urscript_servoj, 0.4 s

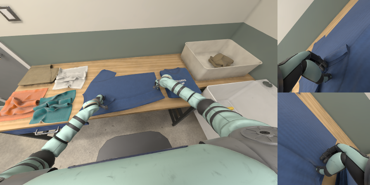R joints 34 32 -40 68 43 -58 52, 550 -247 819, -6 0 -100, 100 -1 -6, 19, tips 12 24 104, 18 55 106, 3 55 105. L joints 13 31 -33 93 14 -56 62, 476 218 822, 17 0 -99, -99 0 -17, 19, tips 13 -24 104, 18 -55 105, 3 -55 106. Torso joints 365. Base. Head -9 54. Camera 77 -11 1484, 55 -9 -83, -15 -99 0
servoj([0.5944, 0.5653, -0.7022, 1.1791, 0.7484, -1.0107, 0.8992]) # right
rq_move(196) # right
set_thumb([0.012, 0.024, 0.104]) # right
set_index([0.018, 0.055, 0.106]) # right
set_middle([0.003, 0.055, 0.105]) # right
servoj([0.2238, 0.5329, -0.5831, 1.6155, 0.2501, -0.9842, 1.0860]) # left
rq_move(196) # left
set_thumb([0.013, -0.024, 0.104]) # left
set_index([0.018, -0.055, 0.105]) # left
set_middle([0.003, -0.055, 0.106]) # left
set_torso([0.365])
set_base([0.000, 0.000, 0.0000])
set_head([-0.1497, 0.9508])

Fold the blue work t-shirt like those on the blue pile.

servoj([0.5953, 0.5582, -0.7056, 1.1612, 0.7418, -0.9945, 0.8924]) # right
set_thumb([0.013, 0.024, 0.104]) # right
set_index([0.018, 0.056, 0.106]) # right
servoj([0.2238, 0.5288, -0.5857, 1.6006, 0.2400, -0.9692, 1.0849]) # left
set_thumb([0.012, -0.024, 0.104]) # left
set_middle([0.004, -0.056, 0.105]) # left
set_head([-0.1507, 0.9501])
